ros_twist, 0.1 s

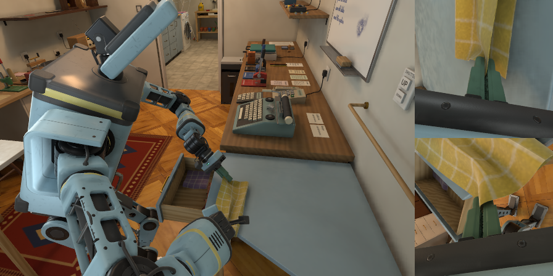R 387 -202 764, 6 68 -73, 28 -71 -64, 2. L 479 -2 763, 60 -50 -62, -48 39 -79, 2. Base. Camera 312 -733 1459, 10 83 -55, 99 -14 -4

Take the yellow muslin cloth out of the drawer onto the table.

right_twist: {linear: {x: 0.000, y: 0.000, z: 0.000}, angular: {x: 0.00, y: 0.00, z: 0.00}}
right_gripper: {position: 0.002}
left_twist: {linear: {x: -0.006, y: 0.007, z: -0.001}, angular: {x: 0.00, y: 0.00, z: 0.00}}
left_gripper: {position: 0.000}
cmd_vel: {linear: {x: 0.000, y: 0.000}, angular: {z: 0.00}}
